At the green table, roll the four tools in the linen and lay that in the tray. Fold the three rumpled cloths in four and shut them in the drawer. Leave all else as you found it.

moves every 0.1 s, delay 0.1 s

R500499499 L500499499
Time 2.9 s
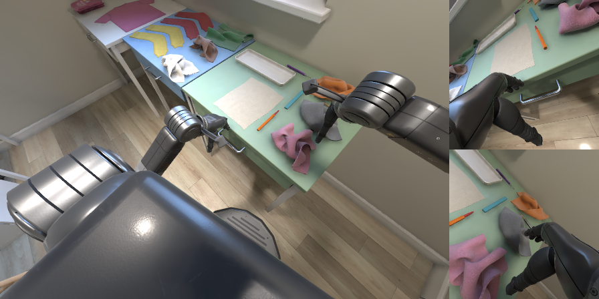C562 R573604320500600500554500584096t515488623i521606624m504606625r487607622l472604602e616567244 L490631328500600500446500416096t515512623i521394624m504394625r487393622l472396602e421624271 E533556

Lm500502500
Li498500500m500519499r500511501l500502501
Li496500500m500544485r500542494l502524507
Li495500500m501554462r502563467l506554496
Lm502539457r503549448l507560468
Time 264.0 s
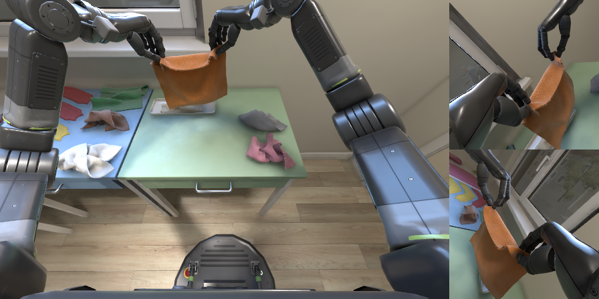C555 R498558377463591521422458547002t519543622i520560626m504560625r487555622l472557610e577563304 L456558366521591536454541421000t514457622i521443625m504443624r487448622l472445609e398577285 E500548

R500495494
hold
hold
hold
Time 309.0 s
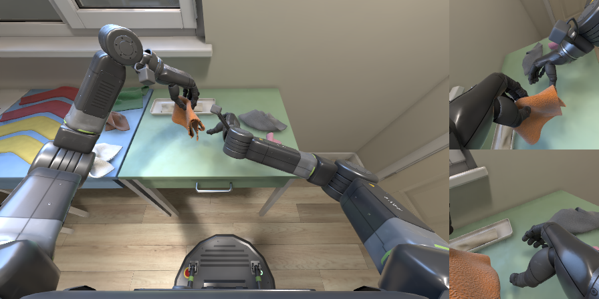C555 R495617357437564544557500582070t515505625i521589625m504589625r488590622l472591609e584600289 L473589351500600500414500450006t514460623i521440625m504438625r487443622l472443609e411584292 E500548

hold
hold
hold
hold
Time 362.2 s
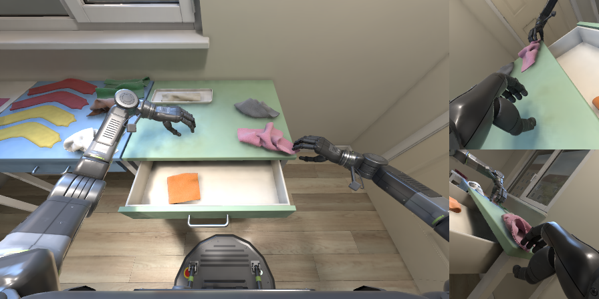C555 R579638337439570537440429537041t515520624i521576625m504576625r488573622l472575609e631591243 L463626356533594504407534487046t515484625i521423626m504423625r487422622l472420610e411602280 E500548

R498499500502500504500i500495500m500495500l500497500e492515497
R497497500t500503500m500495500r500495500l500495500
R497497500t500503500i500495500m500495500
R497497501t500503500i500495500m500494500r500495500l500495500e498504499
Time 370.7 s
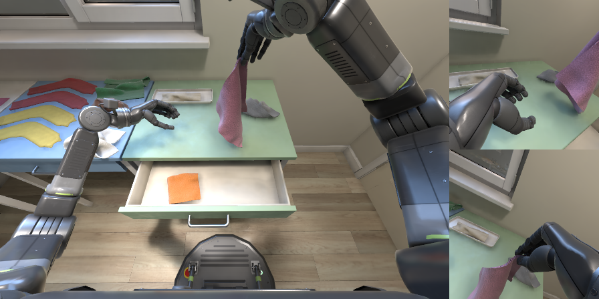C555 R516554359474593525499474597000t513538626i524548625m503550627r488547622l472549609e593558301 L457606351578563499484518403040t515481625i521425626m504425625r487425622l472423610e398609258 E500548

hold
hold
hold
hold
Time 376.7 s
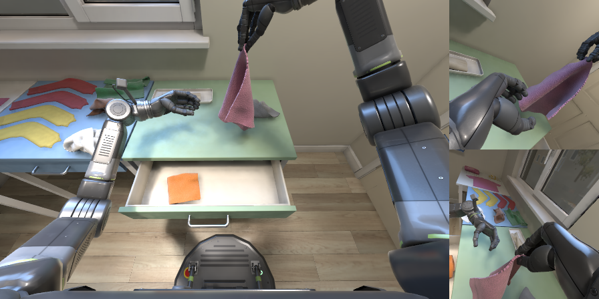C555 R516550365465593493421474555000t513538626i524548625m503550627r488547622l472549609e586557304 L477593355596517477477499403043t515483625i521424626m504424625r487424622l472422610e413613269 E500548

hold
hold
hold
hold
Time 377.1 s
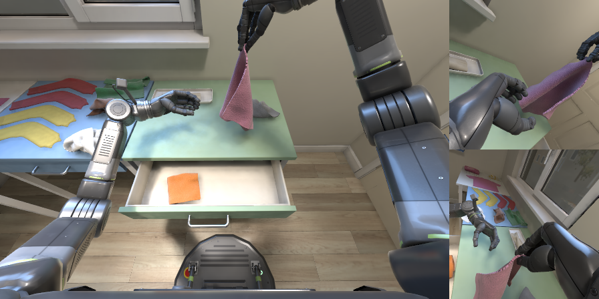C555 R516550365465593493421474555000t513538626i524548625m503550627r488547622l472549609e586557304 L477593355596517477477499403043t515483625i521424626m504424625r487424622l472422610e413613269 E500548

hold
hold
hold
hold
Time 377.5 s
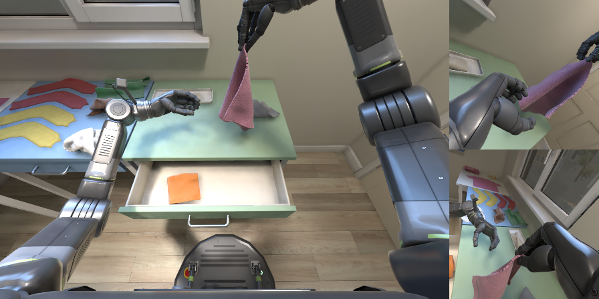C555 R516550365465593493421474555000t513538626i524548625m503550627r488547622l472549609e586557304 L477593355596517477477499403043t515483625i521424626m504424625r487424622l472422610e413613269 E500548

hold
hold
hold
hold
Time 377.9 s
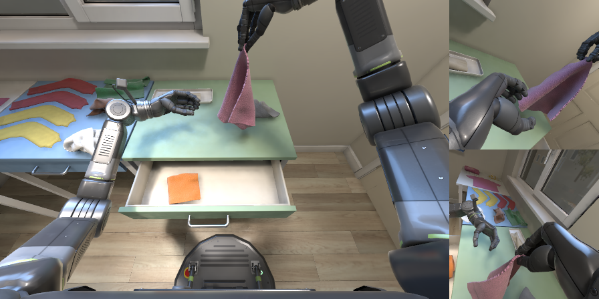C555 R516550365465593493421474555000t513538626i524548625m503550627r488547622l472549609e586557304 L477593355596517477477499403043t515483625i521424626m504424625r487424622l472422610e413613269 E500548

hold
hold
hold
hold
L504499496500497500500
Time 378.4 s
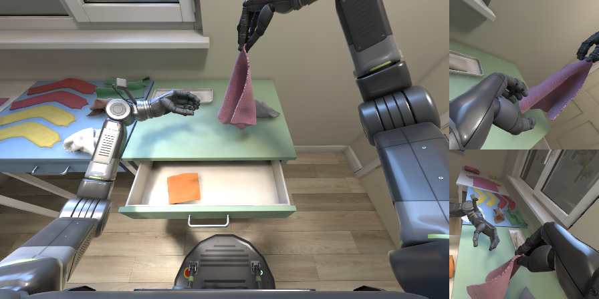C555 R516550365465593493421474555000t513538626i524548625m503550627r488547622l472549609e586557304 L477593355596517477477499403043t515483625i521424626m504424625r487424622l472422610e413613269 E500548

L508499493500494500500t500499500m500501500
L513500488500492500500
L516500486500490500500i500501500l500501500
L518500485500488499500
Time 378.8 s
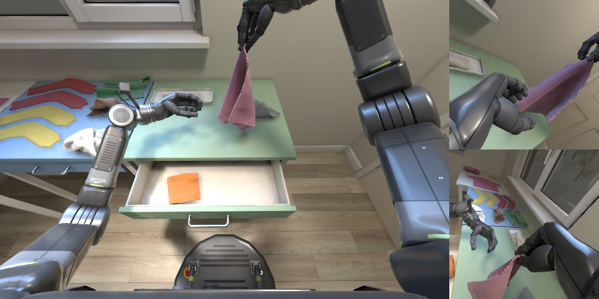C555 R516550365465593493421474555000t513538626i524548625m503550627r488547622l472549609e586557304 L481593351598517487487499401042t515482625i521425626m504424625r487424622l472422610e413617263 E500548

L518499485501488499500t500499500m500501500r500501500
L518500485501488499500
L518500485500489499500t500499500i500501500l500501500
L518500485500489499500
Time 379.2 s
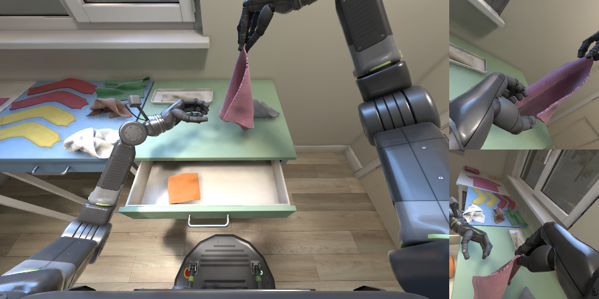C555 R516550365465593493421474555000t513538626i524548625m503550627r488547622l472549609e586557304 L488594347599516504504500400040t515481625i521425626m504425625r487425622l472423610e415622255 E500548

L518499484500488499500t500498500i500501500r500501500
L518499485501488499500t500499500m500501500l500501500
L519500486501489499500i500501500m500501500r500502500
L520501490500490500500t500499500m500501500l500501500e536515484
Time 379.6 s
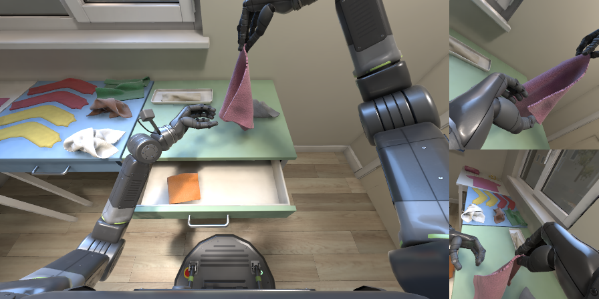C555 R516550365465593493421474555000t513538626i524548625m503550627r488547622l472549609e586557304 L496594342597514520520500402038t515480625i521427626m504426625r487426622l472424610e426630247 E500548

L520501493500491500500i500501500m500502500l500501500e531510489
L520501498500493500500t500495499i500503500m500501500l500502500e523506496
L520502501500495500500t500498500i500502500m500502500r500501500e516503501
L520502504500496500500e512501506
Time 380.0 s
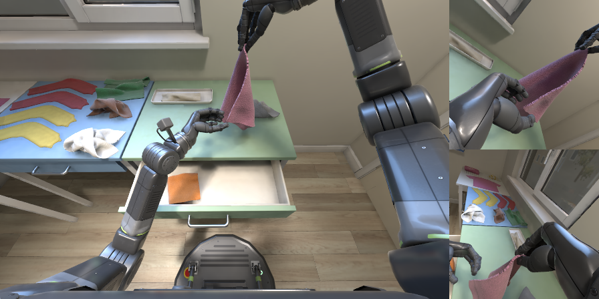C555 R516550366464593493421474555000t513538626i524548625m503550627r488547622l472549609e586557304 L504595341594514530530500405033t515477624i521429626m504428625r487427622l472425610e436633245 E500548

L520502505500497500500m500502500r500502500l500501500e511499507
L518501505501497500500m500501500e510499507
L515501504t500499500i500501500l500501500e510500505
L511501502500498500500e507500505
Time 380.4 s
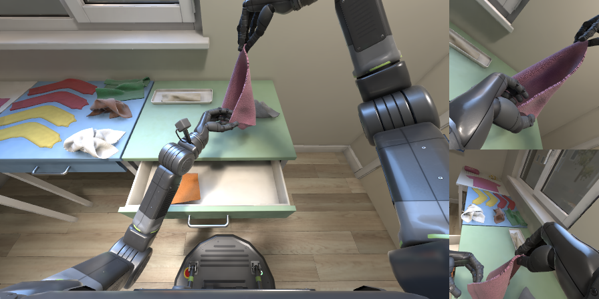C555 R516550366464593493421474555000t513538626i524548625m503550627r488547622l472549609e585557304 L511596343593514534534501406033t515477625i521429626m504429625r487429622l472426610e440632247 E500548

L507500502e504499504
L504500500e501499503
L501499499
hold
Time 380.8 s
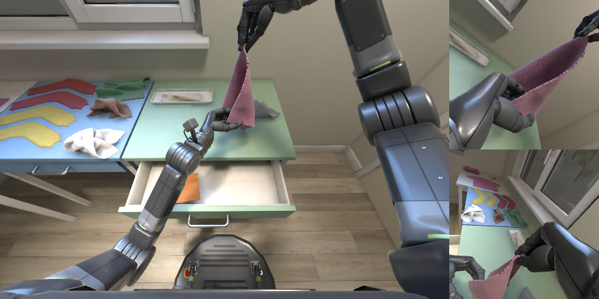C555 R516550365464593493421474555000t513538626i524548625m503550627r488547622l472549609e586557304 L513596344593514534535500406032t515477625i521430626m504429625r487429622l472427610e441632248 E500548

hold
hold
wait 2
L498499500
hold
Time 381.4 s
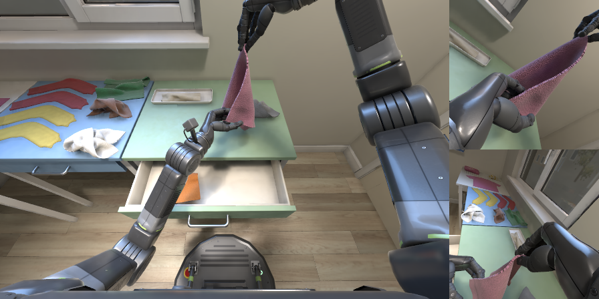C555 R516550365464593493421474555000t513538626i524548625m503550627r488547622l472549609e586557304 L513596344593514534535500406032t515477625i521430626m504429625r487429622l472427610e441632248 E500548

hold
hold
hold
hold
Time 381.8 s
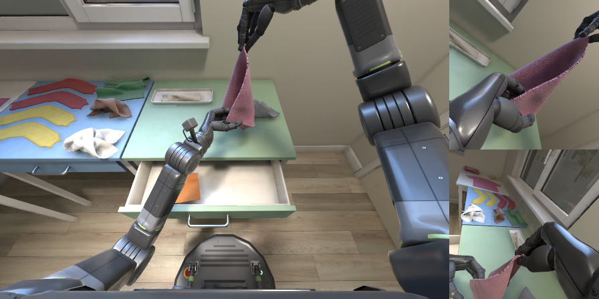C555 R516550365464593493421474555000t513538626i524548625m503550627r488547622l472549609e586557304 L513596344593514534535500406032t515477625i521430626m504429625r487429622l472427610e441632248 E500548

hold
hold
hold
hold
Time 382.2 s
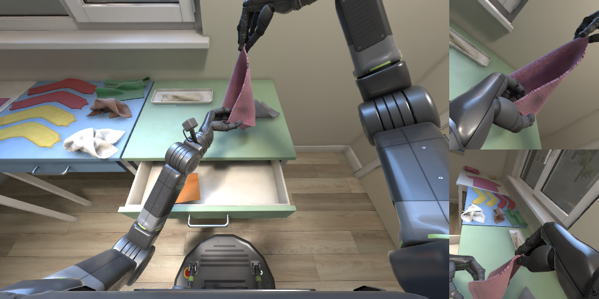C555 R516550365464593493421474555000t513538626i524548625m503550627r488547622l472549609e586557304 L513596344593514534535500406032t515477625i521430626m504429625r487429622l472427610e441632248 E500548

hold
L499499499t500497500i500502500m500503500r500503500l500503500
Lt500495499i500503500m500501500r500505500l500506500e493498503
L498499500t500498500m500502500r500503500l500501500
Lt500495500i500506500m500505500r500505500l500505500e489497506
hold
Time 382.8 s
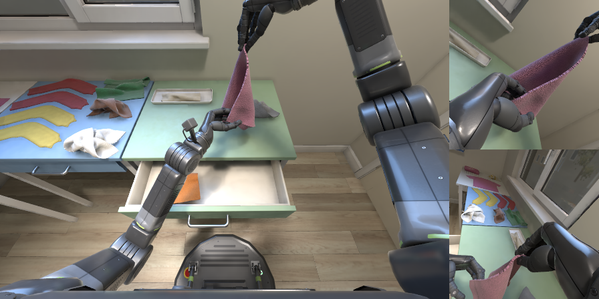C555 R516550366464593493421474555000t513538626i524548625m503550627r488547622l472549609e586557304 L512596344593514535535500406026t515473624i521433626m504432625r487433622l472430610e438632250 E500548

L499499500t500495500i500506500m500505500r500506500l500506500e490497506
Lt500496500i500504500m500505500l500504500e490496506
L498499500t500497499i500503499m500501500r500506500l500506500
L498499500t500490497i500506498m500503499r500506500l500506500
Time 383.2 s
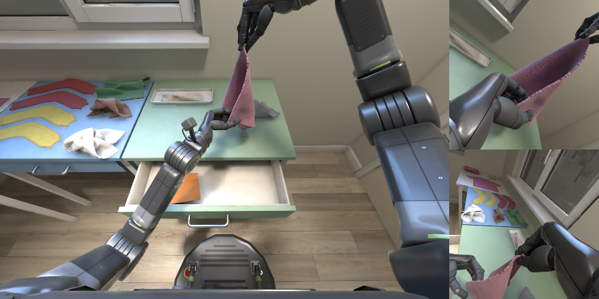C555 R516550365464593493421474555000t513538626i524548625m503550627r488547622l472549609e586557304 L512596345593514535535500406013t516468624i521440626m504438625r487439622l472437610e434630251 E500548

Lt499496500i500505500m500505500
L499499500t499499501i500503501r500506499l500506500
L499499500t500500502i500503501m500504501r500506499l500506500
Lt500497500i500505500m500505500r500506500l500506499
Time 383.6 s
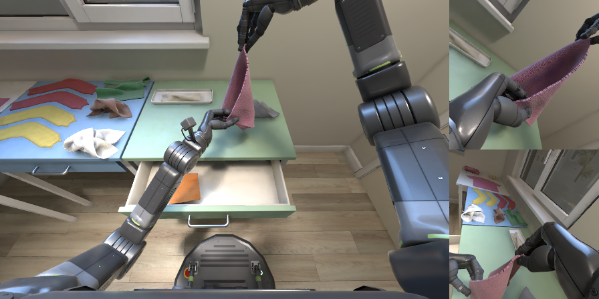C555 R516550366464593493421474555000t513538626i524548625m503550627r488547622l472549609e586557304 L512596345593514534535500406004t515463624i521444626m504443625r487447622l472444610e434630252 E500548

Lt500495500i500506500m500505500r500505500l501506499
Lt500494500i500507499m500506500
Lt500493500i500507498m500506500l500502500
Lt500494499i500505499m500502499
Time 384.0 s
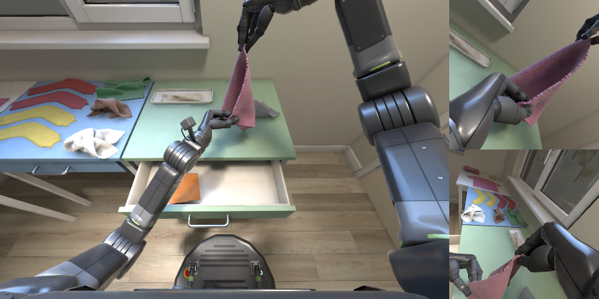C555 R516550366464593493421474555000t513538626i524548625m503550627r488547622l472549609e586557304 L512596345593514534535500406000t515463626i521448626m504448627r487453621l473451609e434630252 E500548

Lt501485495i499509497m500504497
Lt502477491i498513495m501507496
Lt503473489i498515494m501508496
hold
hold
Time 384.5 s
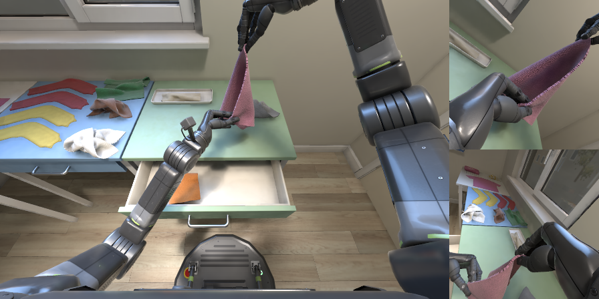C555 R516550366464593493421474555000t513538626i524548625m503550627r488547622l472549609e586557304 L512596345593514534535500406000t515462626i523450626m504448626r487453621l472451609e434630252 E500548

hold
hold
hold
hold
hold
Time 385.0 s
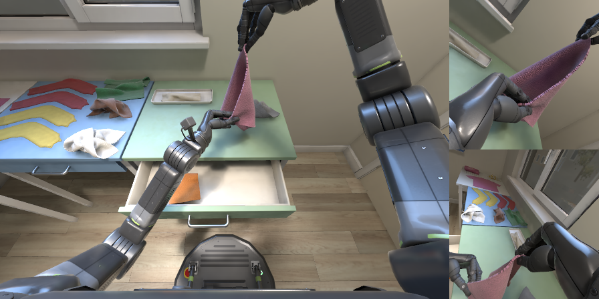C555 R516550366464593493421474555000t513538626i524548625m503550627r488547622l472549609e586557304 L512596345593514534535500406000t515462626i524450626m504448626r487453621l472451609e434630252 E500548

hold
hold
hold
hold
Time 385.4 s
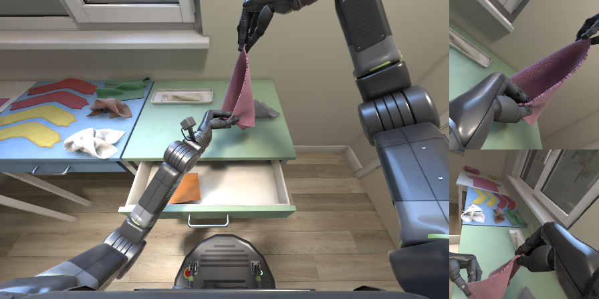C555 R516550366464593493421474555000t513538626i524548625m503550627r488547622l472549609e586557304 L512596345593514534535500406000t515462626i524450626m504448626r487453621l472451609e434630252 E500548

hold
hold
hold
hold
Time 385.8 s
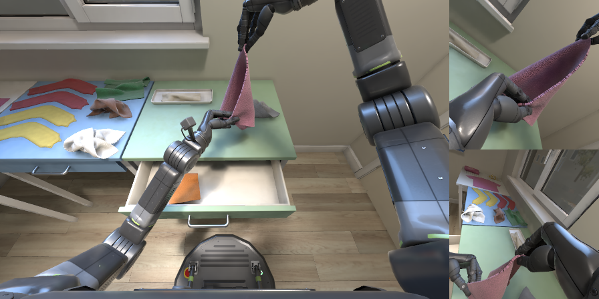C555 R516550366464593493421474555000t513538626i524548625m503550627r488547622l472549609e586557304 L512596345593514534535500406000t515462626i524450626m504448626r487453621l472451609e434630252 E500548

hold
hold
hold
hold
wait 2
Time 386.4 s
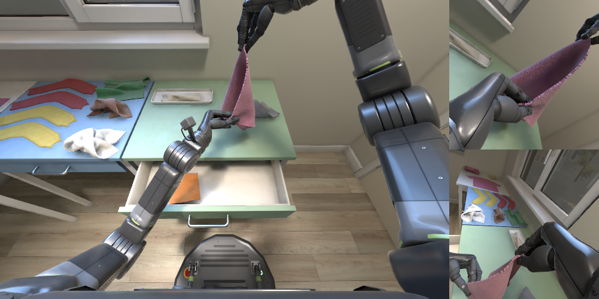C555 R516550366464593493421474555000t513538626i524548625m503550627r488547622l472549609e586557304 L512596345593514534535500406000t515462626i524450626m504448626r487453621l472451609e434630252 E500548

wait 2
R501499498 L497497499500500502500
R502499497500502501500 L493495500500501503500e487494510
R504499497499503501500 L489492500499502505500
R505499496498504502500 L487490500499502507500
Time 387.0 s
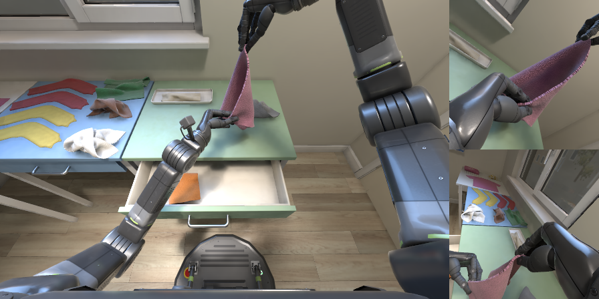C555 R517550365464593493422474557000t513538626i524548625m503550627r488547622l472549609e587558303 L510595345593517534534501406000t515462626i524450626m504448626r487453621l472451609e429628255 E500548

R507499496498505502500e512503495 L486488501500503509500
R508500495498505503500 L484487501500503509500
R508500495498505503500 L484487501499503509500
R507499495498505503500 L484488501499502509500
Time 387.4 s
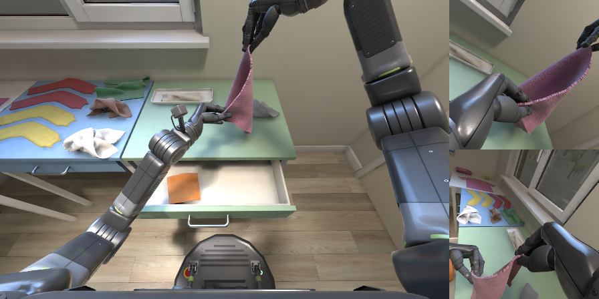C555 R520550364460591493427473562000t513538626i524548625m503550627r488547622l472549609e592560301 L504591346591528530530504405000t515462626i524450626m504448626r487453621l472451609e420622261 E500548

R507499495498505502500 L484487501500502509500
R507500495498505502500 L484487500500503509500
R507500495499505503500 L484487501500503509500
R508500495499506503500 L484488501500503510500
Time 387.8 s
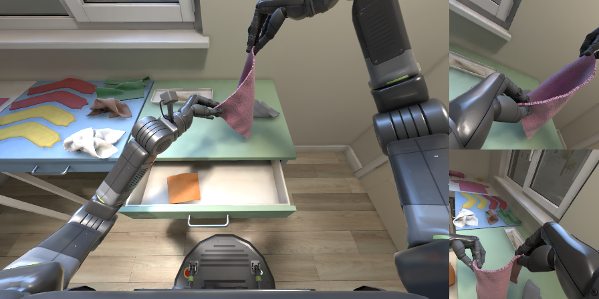C555 R522551362457590493432472568000t513538626i524548625m503550627r488547622l472549609e596562299 L498587346588539527526507404000t515462626i524450626m504448626r487453621l472451609e412615267 E500548

R507500494499506503500 L485488501500502509500
R507500494498505503500 L486488500500502509500
R505501494498505503500 L487489500501502509500
R504502494498506503500 L488489500501502509500
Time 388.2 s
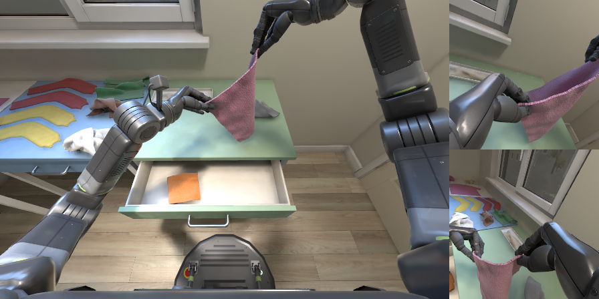C555 R525551360452588495439471574000t513538626i524548625m503550627r488547622l472549609e600565296 L491583347583551524522510403000t515462626i524450626m504448626r487453621l472451609e406607271 E500548

R503504494499506503500 L490490501501503509500
R503504494499506503500 L491490501501503509500
R502505493499506503500 L492491501501502509500
R501505493499507504500 L492491500502502509500e492483508
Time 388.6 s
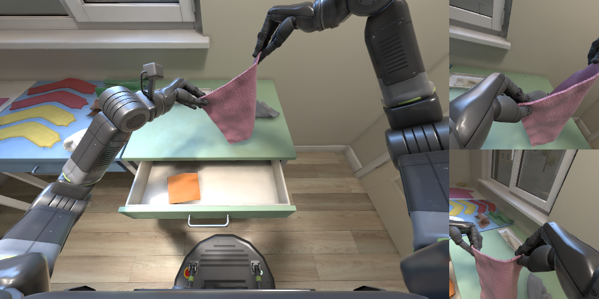C555 R526553359448586498447470579000t513538626i524548625m503550627r488547622l472549609e604568293 L487580347577560522517514402000t515462626i524450626m504448626r487453621l472451609e402601275 E500548

R501505492499507504500t504526490 L493492500502502509500e492483507
R501505493499507504500 L493492500502502509500
R501505493499506503500 L493492500502502509500
R501506493499506503500 L493492500502502509500
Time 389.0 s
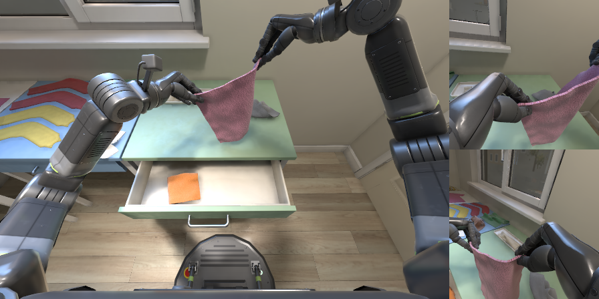C555 R527555356444583502457468584000t513538626i524548625m503550627r488547622l472549609e608572290 L484577348569569522513518402000t515462626i524450626m504448626r487453621l472451609e400594277 E500548

R501506493499506504500 L493492501502502509500
R501506493499506504500 L494493500502502508500
R501508493499506503500 L494493500502502508500
R500509493500506503500 L495494500503501508500
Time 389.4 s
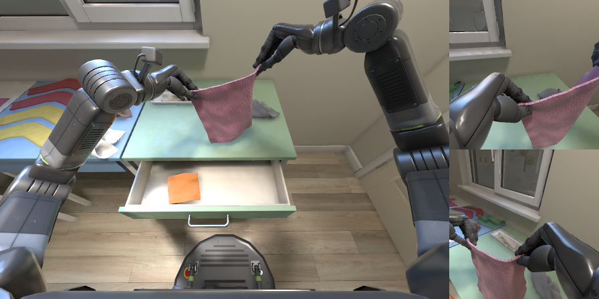C555 R527558354440580506466468588000t513538626i524548625m503550627r488547622l472549609e611575286 L481575348561576522508522403000t515462626i524450626m504448626r487453621l472451609e398590279 E500548

R500510494500506503500 L496495500503501508500
R500510495500505503500 L497497499503502509500
R500511495499505503500 L497496499503502508500
R499512495499505503500 L497496499503502508500
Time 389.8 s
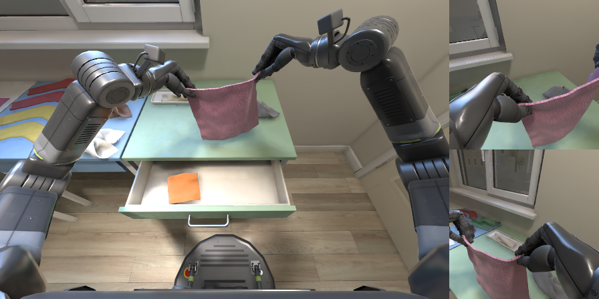C555 R527563352437577511474467591000t513538626i524548625m503550627r488547622l472549609e613579283 L479574348552582524503526404000t515462626i524450626m504448626r487453621l472451609e398586281 E500548

R499511494500505503500e506507491 L497497499503501508500
R499511494500505502500 L497497499503501508500
R500512495500506502500 L497497499503501508500
R499511495500505503500 L498497499503501508500
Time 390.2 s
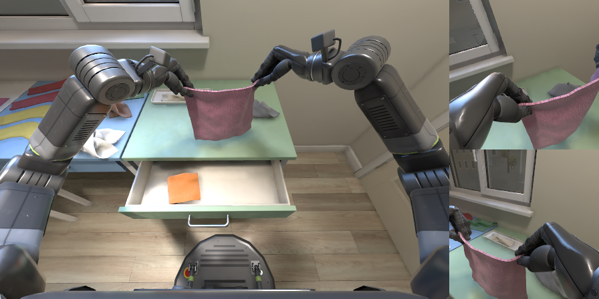C555 R526568351436575515482467593000t513538626i524548625m503550627r488547622l472549609e615582279 L477573349543586526498530405000t515462626i524450626m504448626r487453621l472451609e398584283 E500548

R500510495500505503500 L498497499503501507500
R500508495500504502500 L498497499503501506500
R500505496500503502500 L498498499502501505500
R500504498500502501500
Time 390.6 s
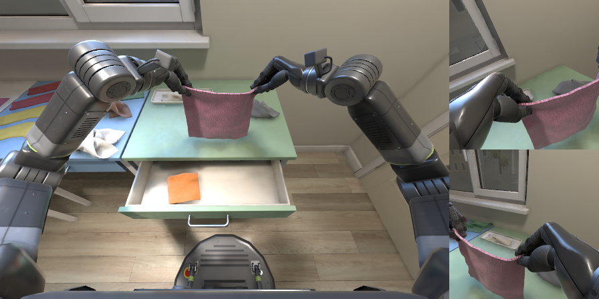C555 R526572349434573519489466593000t513538626i524548625m503550627r488547622l472549609e616586276 L476573349535589529494533406000t515462626i524450626m504448626r487453621l472451609e398582284 E500548

L499498499501500501500
hold
R499499498
hold
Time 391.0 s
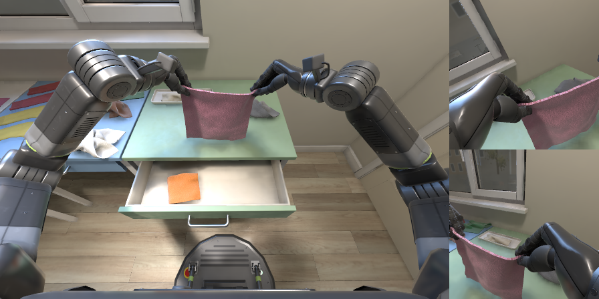C555 R526573349434572520491466594000t513538626i524548625m503550627r488547622l472549609e616586276 L476572349534589530493534406000t515462626i524450626m504448626r487453621l472451609e397582284 E500548

hold
hold
hold
R499499500
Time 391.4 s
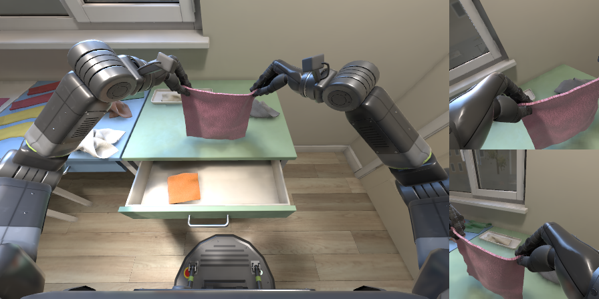C555 R526573349434572520491466594000t513538626i524548625m503550627r488547622l472549609e616586276 L476572349534589530493534406000t515462626i524450626m504448626r487453621l472451609e397582284 E500548

hold
hold
hold
hold
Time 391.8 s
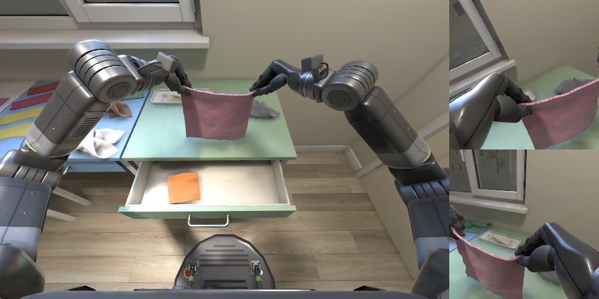C555 R526573349434572520491466594000t513538626i524548625m503550627r488547622l472549609e616586276 L476573349534589530493534406000t515462626i524450626m504448626r487453621l472451609e397582283 E500548

hold
hold
hold
hold
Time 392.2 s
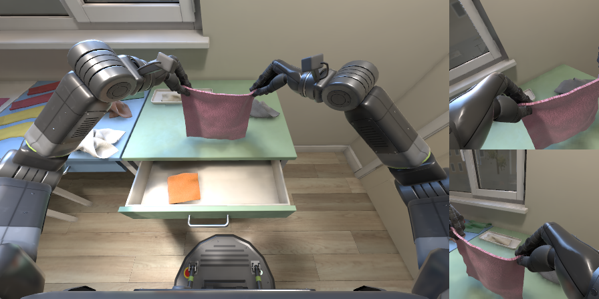C555 R526573349434572520491466594000t513538626i524548625m503550627r488547622l472549609e616586276 L476572349534589530493534406000t515462626i524450626m504448626r487453621l472451609e397582284 E500548

hold
hold
hold
hold
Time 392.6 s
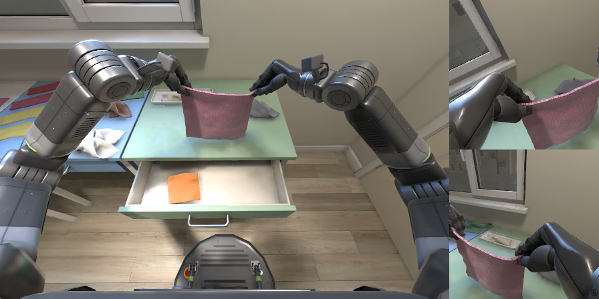C555 R526573349434572520491466594000t513538626i524548625m503550627r488547622l472549609e616586276 L476572349534589530493534406000t515462626i524450626m504448626r487453621l472451609e397582284 E500548

hold
hold
hold
R498498496 L498500497
R497498493501501500500 L495501494
